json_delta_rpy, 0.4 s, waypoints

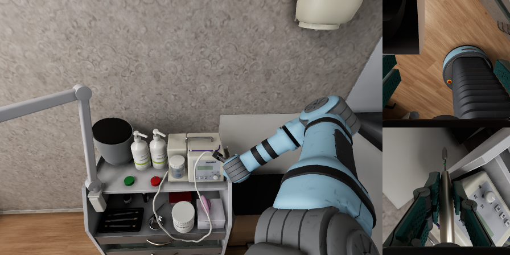R 293 -546 880, 31 -62 -72, 6 77 -63, 16. L 552 212 985, 0 0 -100, 0 -100 0, 120. Camera 79 -64 1442, 55 -59 -59, -73 -68 0

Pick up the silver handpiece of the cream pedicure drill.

{"right": {"position": {"x": -16.6, "y": 73.8, "z": -49.0}, "rotation": {"roll": 22.8, "pitch": -12.5, "yaw": -9.1}, "grip": 0.00}, "left": {"position": {"x": -2.7, "y": -10.5, "z": -17.7}, "rotation": {"roll": -3.2, "pitch": -1.6, "yaw": -2.0}}}
